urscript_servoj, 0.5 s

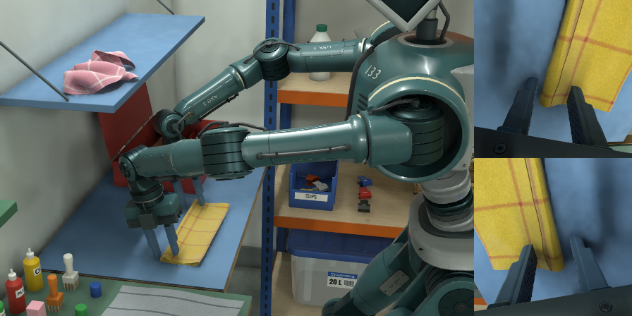R joints 84 11 -115 54 -70 77 -52, 524 -105 20, -24 0 -97, 97 2 -24, 36. L joints 84 14 -114 55 -71 77 -52, 526 117 20, -24 0 -97, -97 -1 24, 32. Torso joints 383. Base. Camera 147 1266 799, 17 -89 -42, -98 -19 0
servoj([1.4744, 0.1982, -2.0012, 0.9448, -1.2133, 1.3441, -0.9143]) # right
rq_move(171) # right
servoj([1.4724, 0.2363, -1.9846, 0.9684, -1.2333, 1.3399, -0.9005]) # left
rq_move(181) # left
set_torso([0.383])
set_base([0.000, 0.000, 0.0000])

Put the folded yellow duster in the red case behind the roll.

servoj([1.4743, 0.2052, -2.0031, 0.9613, -1.2171, 1.3369, -0.9058]) # right
rq_move(206) # right
servoj([1.4746, 0.2447, -1.9893, 0.9939, -1.2430, 1.3243, -0.8830]) # left
rq_move(208) # left
set_base([0.000, 0.000, -0.0001])
